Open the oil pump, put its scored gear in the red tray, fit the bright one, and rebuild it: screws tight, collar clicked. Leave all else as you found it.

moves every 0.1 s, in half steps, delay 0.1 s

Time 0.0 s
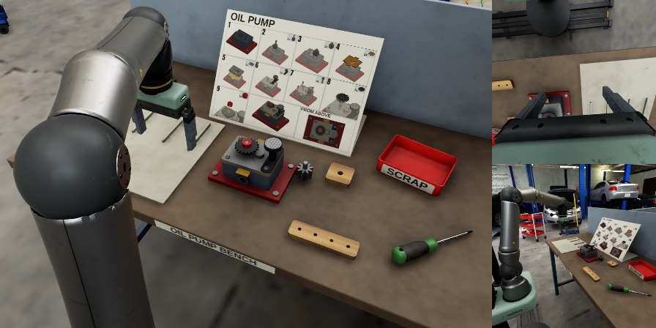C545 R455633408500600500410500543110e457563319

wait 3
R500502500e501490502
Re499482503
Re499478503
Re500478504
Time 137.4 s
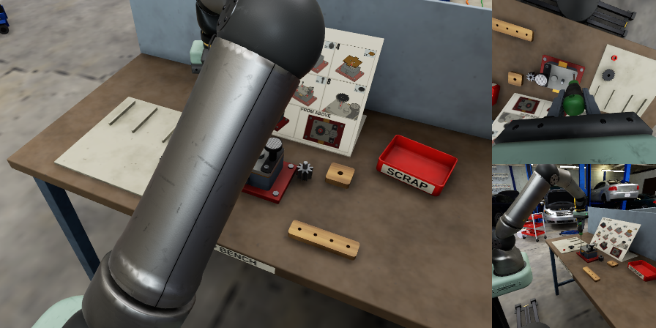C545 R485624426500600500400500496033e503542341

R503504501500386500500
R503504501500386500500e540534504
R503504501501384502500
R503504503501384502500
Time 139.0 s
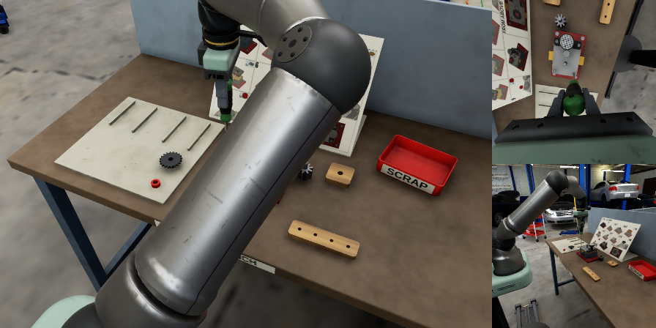C545 R485622426500600500460500408032e514551341

R500498500500612500500
R497498499500612500500e466470496
R497500499500612500500
R500500500500612500500
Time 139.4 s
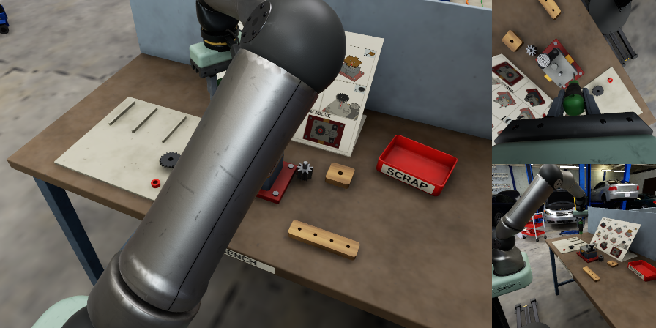C545 R485622426500600500408500460032e508545340

R497500499500612500500e465476499
R498500501500612500500
R501500502500612500500
R496498501500612500500e466482501
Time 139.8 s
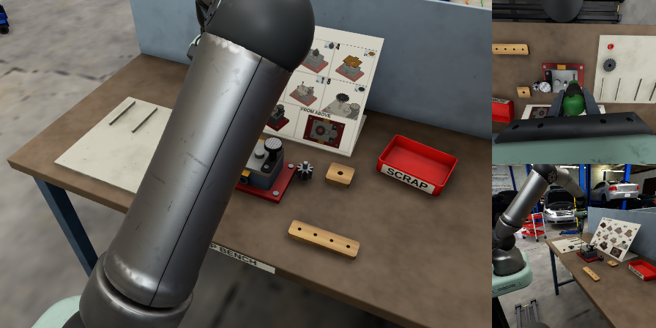C545 R485622426500600500410500543032e500540340

R498500501500612500500
R500500500500612500500
R499498503500612500500
R499500503500612500500e473490502
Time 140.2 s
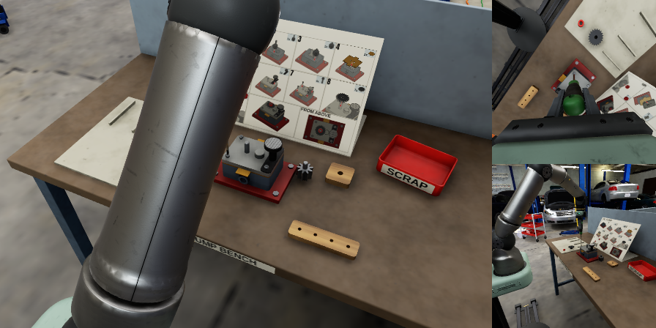C545 R484622426500600500474500596032e492536340

R501500502500612500500
R503500501500612500500
R501498502502612499500e475492501
R501500502502604499500
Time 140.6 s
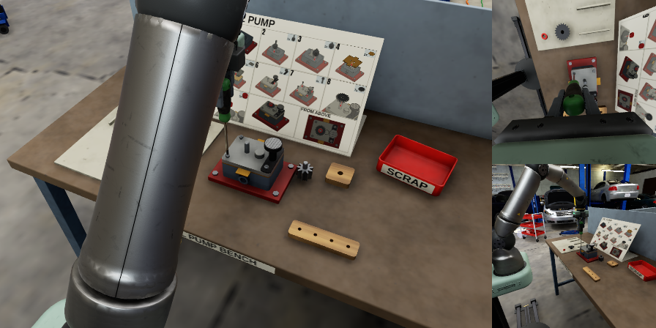C545 R484622427500600500556500583032e485534341

R502508499500564500500
R498512501
R500510500500502500500
R500504500500500500500
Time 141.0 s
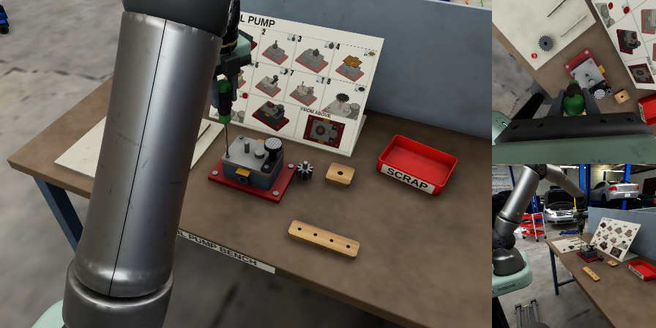C545 R484624427500600500583500556032e483533342

hold
hold
R500504500500452500500
R499504498500402500500
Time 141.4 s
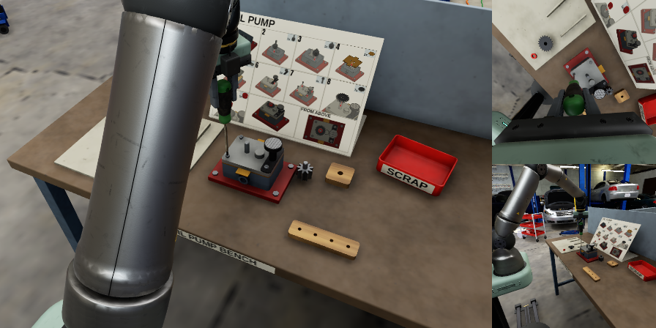C545 R484624427500600500581500559032e482533342

R499504498500386500500e533510498
R501504497500384500500
R501504497500384500500
R501504497500384500500
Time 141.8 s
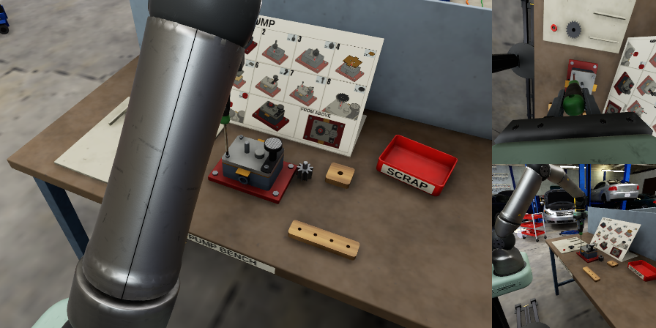C545 R484624426500600500509500600032e488535341

R502504499500382500500e539516500
R502504499500382500500
R504504499500384500500e540520499
R502504499500384500500
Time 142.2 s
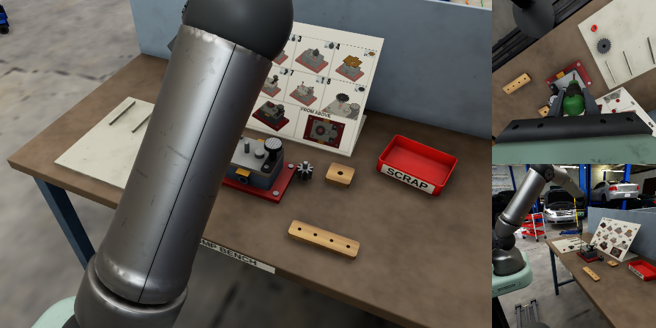C545 R484624426500600500429500571032e495537341

R504504499500384500500
R504504499500384500500e543526500
R503504501500384500500
R504504500500384500500
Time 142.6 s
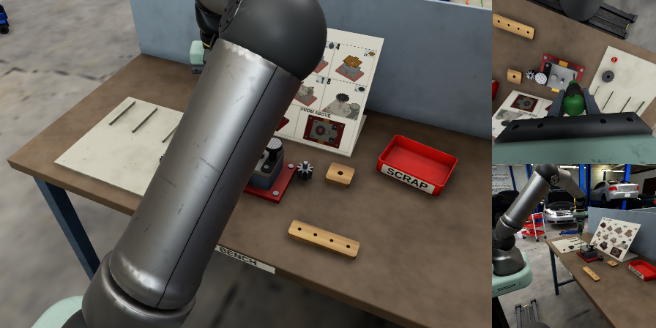C545 R485624426500600500400500492032e503542340

R503504501500382500500e542534503
R503504501500382500500
R503504503501384502500
R503504501501384502500e539540506
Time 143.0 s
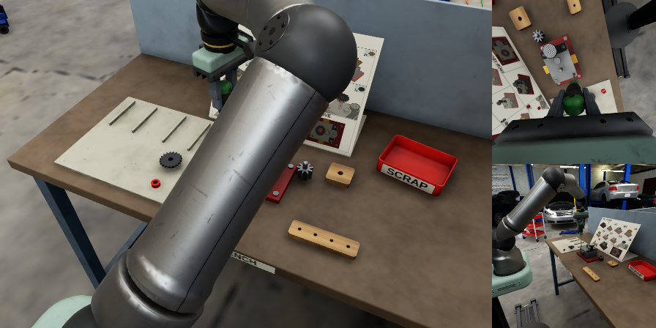C545 R485624426500600500443500418032e511549341

R501504502500384500500
R501504502500384500500e533542508
R501504502500384500500
R501504502501392502500
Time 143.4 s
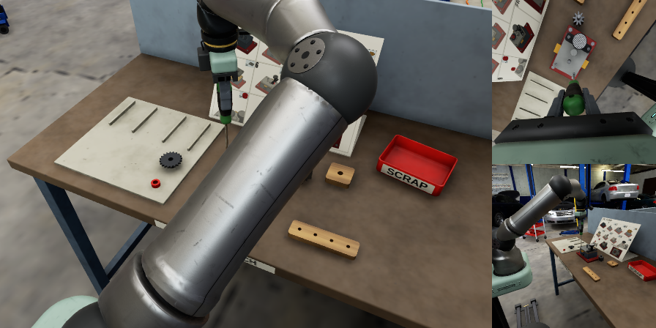C545 R485624426501600500526500403032e518557343

R501496502501432502500
R500488500500482500500e506506500
R502480499500540500500e492486497
R502480499500586500500e479468491
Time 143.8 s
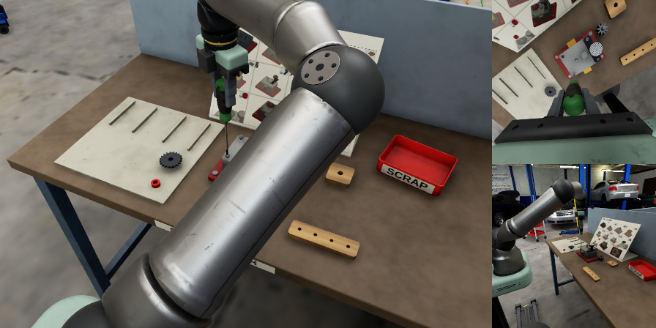C545 R485622427500600500557500418032e521561344

R502480499500606500500e472460489
R503480501500610500500e470460488
R505482502500610500500e468462491
R510484505500608500500e469466493
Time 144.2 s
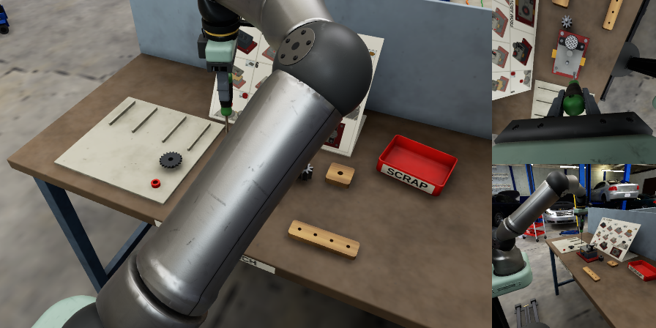C545 R486618427500600500481500402032e516553342

R517484506500608500500e469468493
R522486506500610500500e472472494
R526488507500610500500e474476495
R529492508500608500500e475480497
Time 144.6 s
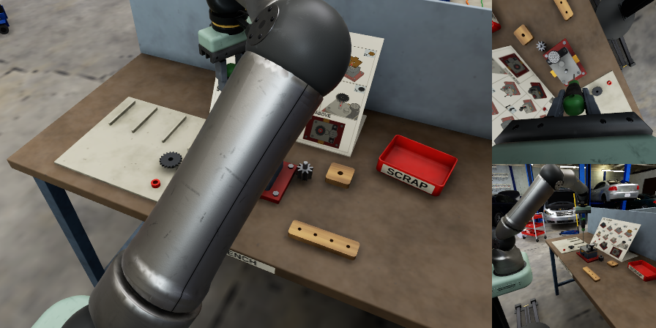C545 R490615428500600500414500449032e509546340

R533494508500608500500e476484499
R535496508500608500500e479488502
R538496509500610500500e482490503
R538500509500610500500e483494507
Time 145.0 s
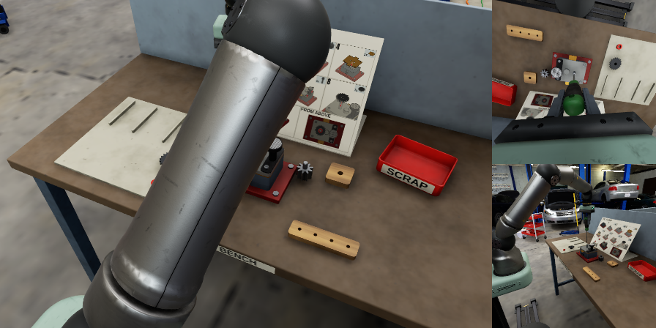C545 R497613430500600500404500529032e504542340

R538502509500608500500e484496508
R538504509502608499500e487498510
R537508507501610497500e487498510
R535508508500610500500e487500511
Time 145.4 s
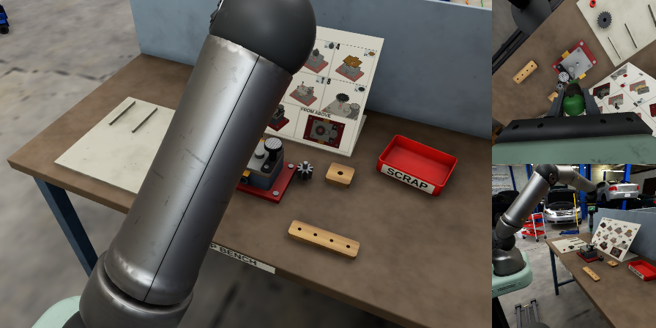C545 R506614431500600500457500590032e501542342

R533510506500608500500e488500513
R530512505500608500500e487500511
R525514503500608500500e487500511
R520516503500610500500e487500510
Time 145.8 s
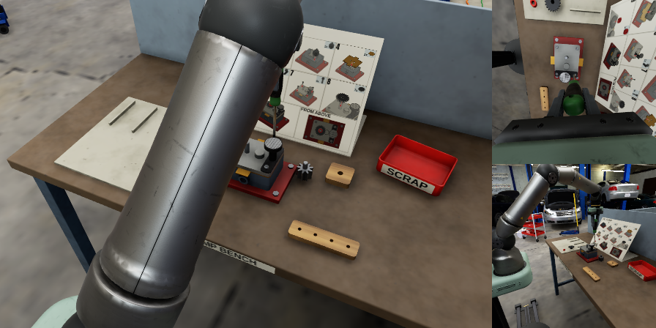C545 R513617433500600500538500592032e498542345

R513518501502610499500e484498508
R506518500500608500500e480496508
R504516499500608500500e478496511
R503518501499602498500e480498510
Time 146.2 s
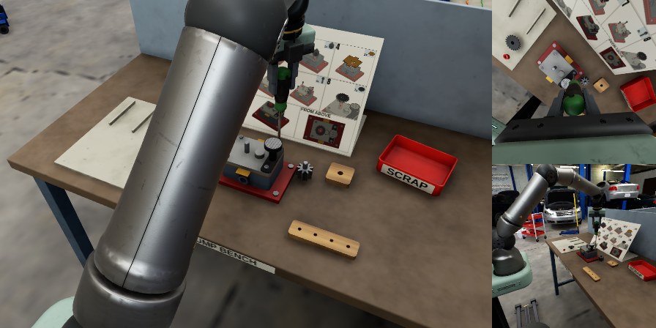C545 R515621433499600500594500534032e495541347

R500518500499562498500
R499518498500522500500
hold
hold
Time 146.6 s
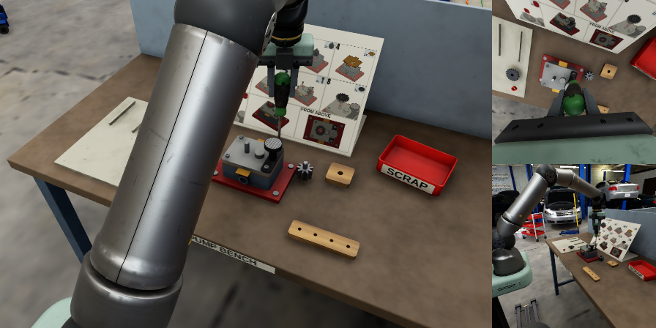C545 R515624433500600501600500495032e492541349

R501506502
hold
R500506500500490500500
R500506500500452500500
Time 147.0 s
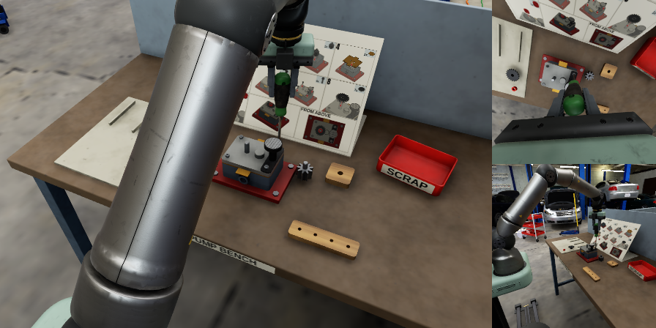C545 R515624433500600500600500496032e492541349

R500506500500410500500
R500506500500390500500
R499506498500386500500e531510492
R499506498500384500500
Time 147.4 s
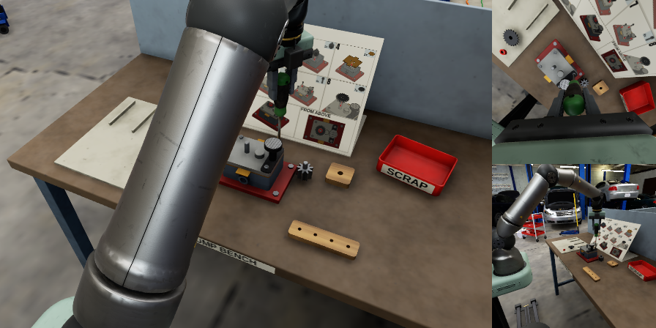C545 R515624433500600500582500558032e495542348

R499506498500384500500
R499504498500386500500e529512493
R501504497500386500500
R502504499500386500500
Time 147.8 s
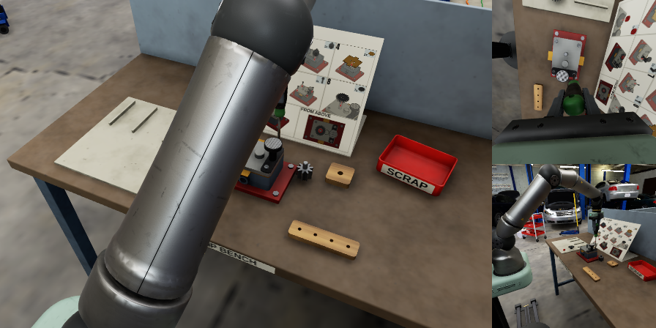C545 R515624432500600500509500600032e501544345

R502504499500386500500e532518494
R502504499499386498500
R504504499500386500500
R504504499500386500500e534520493
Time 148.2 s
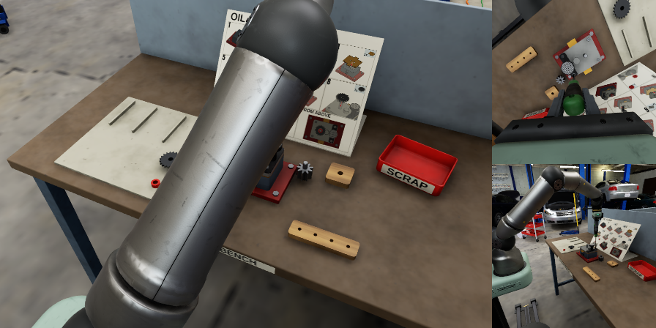C545 R515624432500600500430500572032e507547344

R502504499500386500500
R504504499500386500500
R502504499500386500500e530526495
R503504501500386500500
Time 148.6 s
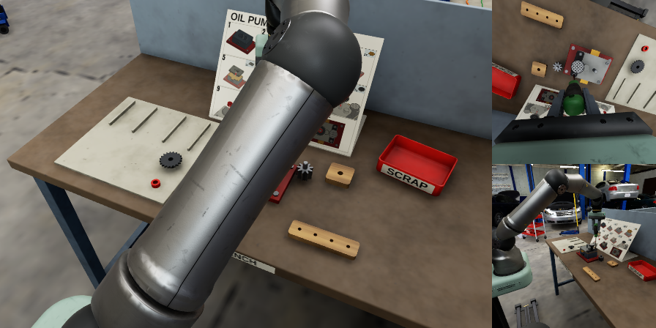C545 R515624432500600500400500494032e513551343

R503504501500386500500
R503504501500386500500e530528499
R503504501500386500500
R503504501501388502500
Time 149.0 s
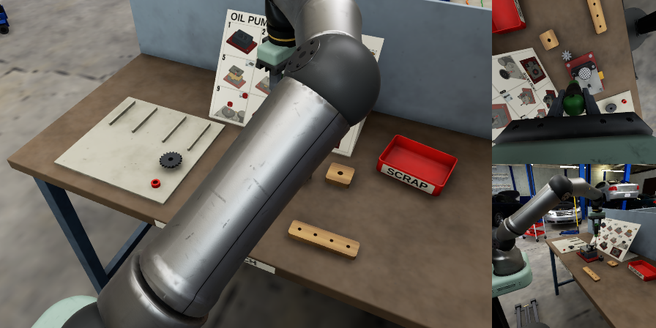C545 R515624432501600500440500420032e519557342

R503504501501388502500e524532501
R501504502500386500500
R501502502500394500500
R501496502500434500500e513518501
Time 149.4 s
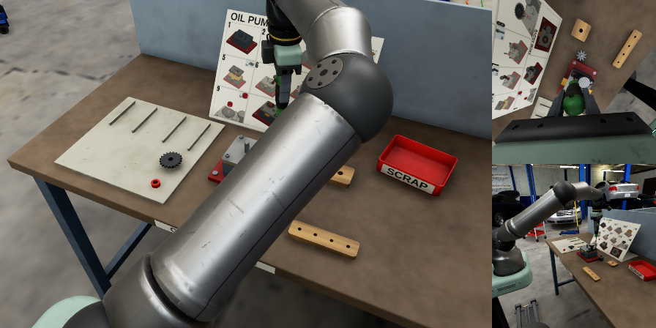C545 R516624432500600500528500404032e524563342

R503488501500484500500
R502488499500542500500
R499494498500588500500
R499498498500610500500e483476496
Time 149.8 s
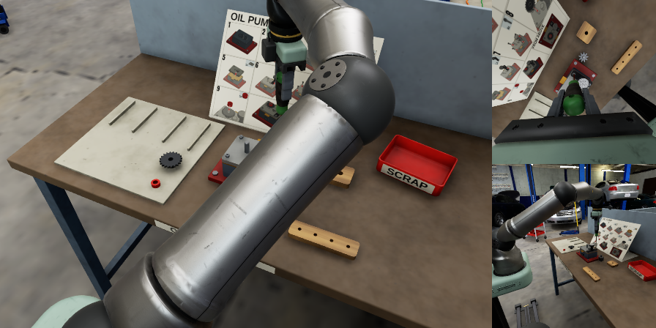C545 R516622432500600500515500401032e524563342

R499500498501612502500
R499500498501612502500
R497500499500612500500e477474501
R497498499500612500500
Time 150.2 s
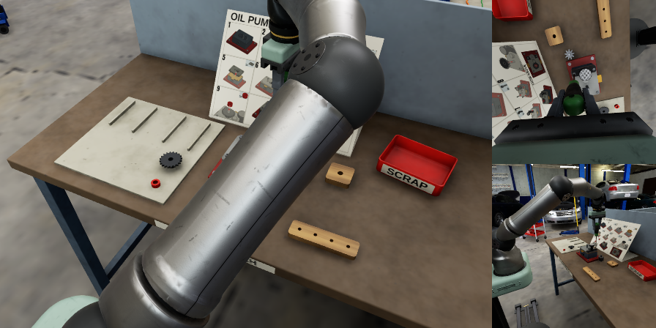C545 R516622432500600500435500424032e520557342

R499498498500612500500
R497498499500612500500e475478503
R497500499498612501500
R498502501500612500500
